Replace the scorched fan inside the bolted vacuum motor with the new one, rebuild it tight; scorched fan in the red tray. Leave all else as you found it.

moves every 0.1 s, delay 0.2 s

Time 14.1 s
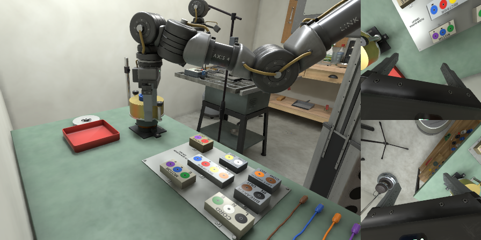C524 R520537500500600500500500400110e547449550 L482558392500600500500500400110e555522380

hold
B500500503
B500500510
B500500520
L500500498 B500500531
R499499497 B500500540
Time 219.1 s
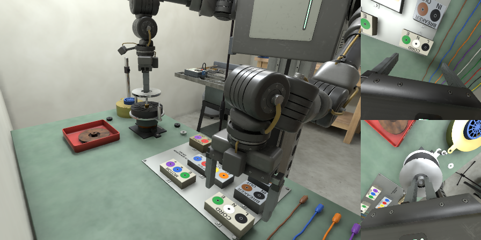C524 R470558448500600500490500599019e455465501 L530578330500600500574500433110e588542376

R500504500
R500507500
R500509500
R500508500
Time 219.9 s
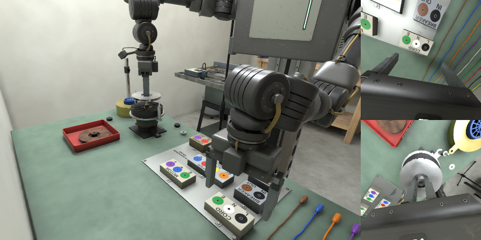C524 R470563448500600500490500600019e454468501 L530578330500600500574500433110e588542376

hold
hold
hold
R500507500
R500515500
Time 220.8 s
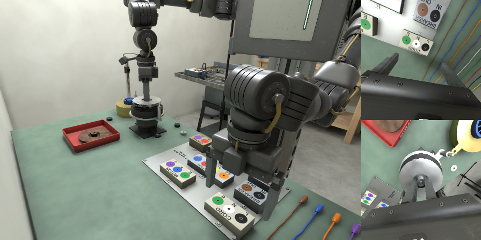C524 R470569448500600500490500600019e454472500 L530578330500600500574500433110e588542376

R501500500
hold
hold
R500500500500500500524
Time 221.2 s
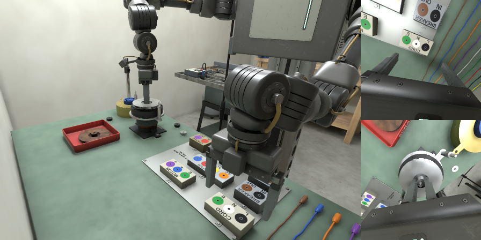C524 R470569448500600500490500600019e454473500 L530578330500600500574500433110e588542376

hold
hold
hold
R500499500
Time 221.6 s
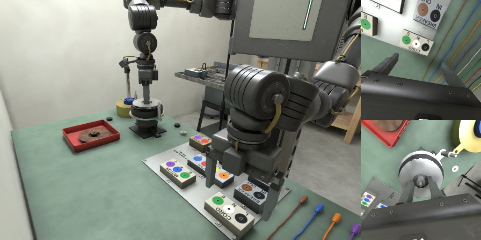C524 R470570448500600500490500600043e454473500 L530578330500600500574500433110e588542376

R500495500
R501488500
R501479503
R502473508500499500500
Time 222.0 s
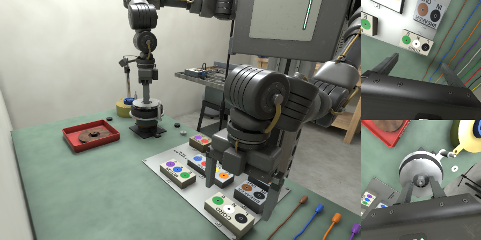C524 R470567448500600500490500600043e454471500 L529578330500600500574500433110e588542376

R504477523500497500500
R507487537500496500500e502492537
R508503547500494500500
R508517550500492500500
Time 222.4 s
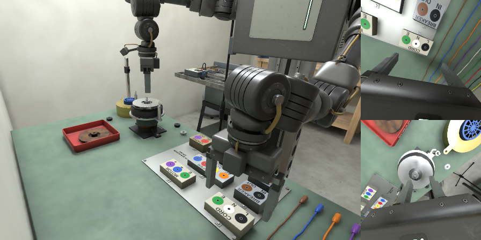C524 R472558457500600500487500599043e455466510 L530578330500600500574500433110e588542376

R508530546501489500500
R507538539501488500500
R505544531500488500500
R504548525500489500500
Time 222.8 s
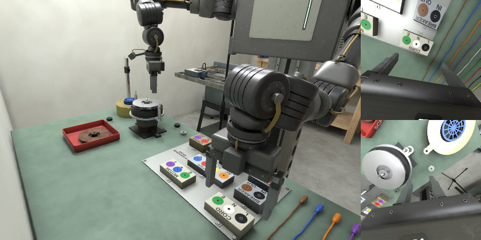C524 R475570476500600500472500596043e457475527 L529578330500600500574500433110e588542376

R503548516500491500500
R502545510500493500500
R501533505500495500500
R500520502500497500500
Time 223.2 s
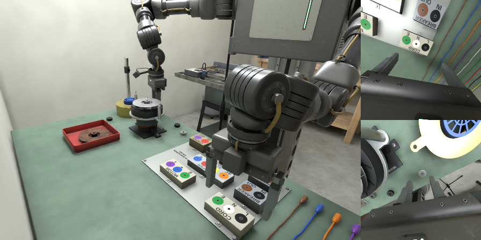C524 R476590484500600500459500591043e458485531 L530578330500600500574500433110e588542376

R500508500
hold
hold
hold
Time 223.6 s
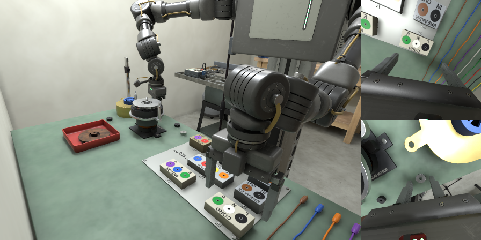C524 R476595485500600500457500590043e458488530 L530578330500600500574500433110e588542376

R500500499
hold
R500503500
R500509500
R501512500
